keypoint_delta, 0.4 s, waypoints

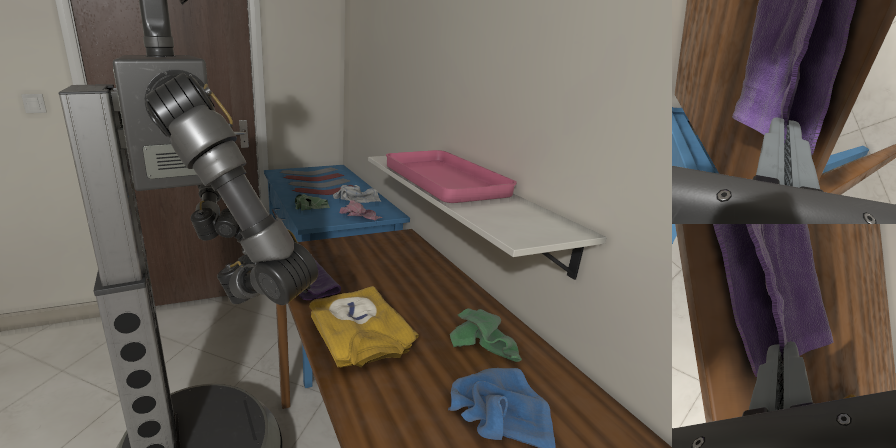R -87 661 1116, 57 62 54, 58 -77 27, 3. L -181 661 1321, 76 63 13, -59 76 -27, 3. Base. Camera 699, 0 38 93, 100 -1 0

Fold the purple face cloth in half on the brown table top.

R498503499500499501495506499 L497503498497504501503498503 B500500500
